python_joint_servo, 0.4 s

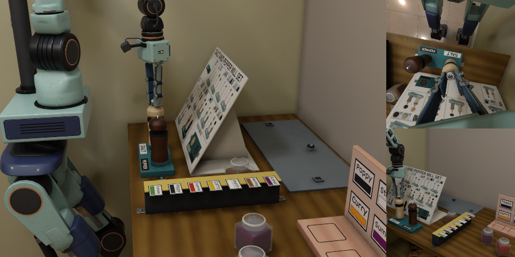R joints 113 2 123 141 -4 40 167, 302 41 184, -1 -1 -100, -44 90 -1, 23. Torso joints 374. Base. Camera 235 -1287 599, 13 92 -36, 99 -14 -1
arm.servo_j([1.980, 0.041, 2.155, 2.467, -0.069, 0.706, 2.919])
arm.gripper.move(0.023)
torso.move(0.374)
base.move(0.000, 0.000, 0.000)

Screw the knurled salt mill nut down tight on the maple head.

arm.servo_j([1.978, 0.036, 2.152, 2.472, -0.064, 0.698, 2.911])
arm.gripper.move(0.033)
